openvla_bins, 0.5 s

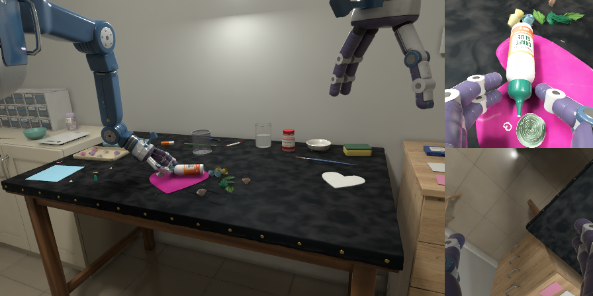R 225 -83 448, 5 95 30, -36 -26 89, 126, tips 0 -75 146, 12 74 147, -12 74 147. L -185 74 1106, 82 55 13, -6 31 -95, 39, tips 0 28 145, 12 -28 146, -12 -28 147. Camera 425, -5 -95 -30

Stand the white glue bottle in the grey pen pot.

128 128 128 128 128 128 255 128 128 128 128 128 128 128 128 128 128 128 128 128 128 128 47 128 122 128 128 133 128 128 134 128
